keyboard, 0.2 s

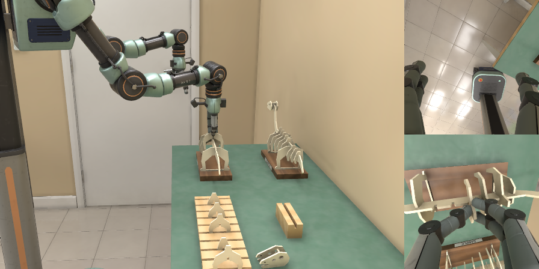R 44 421 1357, 1 98 19, -5 -19 98, 0, tips 0 -6 145, 12 8 146, -12 9 146. L -106 327 1738, 0 100 0, 48 0 -88, 126, tips 0 75 145, 12 -74 147, -12 -74 147. Base. Camera 568, 0 30 95, 100 -1 0

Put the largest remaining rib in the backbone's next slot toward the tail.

R> f8
